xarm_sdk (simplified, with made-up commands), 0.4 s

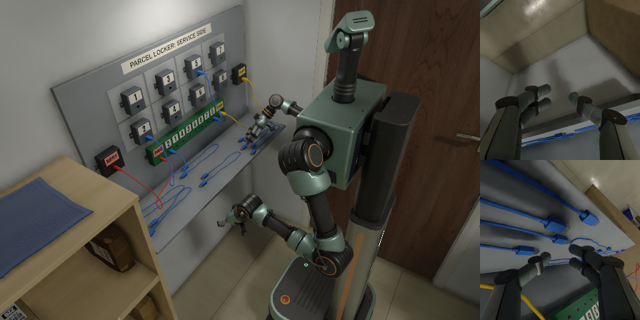R 571 -228 868, 38 61 -70, -65 71 27, 27, tips 0 -22 146, 12 21 147, -12 22 147. L 367 231 802, 56 -11 -82, 47 86 20, 26, tips 0 22 145, 12 -22 147, -12 -21 146. Base. Camera -227 922 1849, 47 -63 -62, -83 -56 -5
right.set_servo_cartesian([570.6, -228.4, 868.0, 158.9, 41.7, -151.8])
right.set_gripper_position(181)
right.move_thumb(0.0, -22.5, 145.7)
right.move_index(11.5, 21.4, 146.6)
right.move_middle(-11.5, 21.6, 146.6)
left.set_servo_cartesian([366.9, 230.8, 802.4, 166.4, 32.3, 144.0])
left.set_gripper_position(178)
left.move_thumb(0.0, 22.2, 145.1)
left.move_index(11.5, -21.7, 146.5)
left.move_middle(-11.5, -21.1, 146.2)
base.move(0.0, 0.0, 0.0)

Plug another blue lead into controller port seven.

right.set_servo_cartesian([575.4, -217.2, 853.9, 159.2, 41.7, -152.8])
right.set_gripper_position(182)
right.move_thumb(0.0, -22.7, 145.8)
right.move_index(11.5, 21.7, 146.9)
right.move_middle(-11.5, 21.5, 147.0)
left.set_servo_cartesian([367.0, 230.7, 802.4, 166.4, 32.3, 144.0])
left.move_thumb(0.0, 22.3, 145.1)
left.move_index(11.5, -21.6, 146.3)
left.move_middle(-11.5, -21.4, 146.3)
base.move(0.1, 0.0, 0.0)
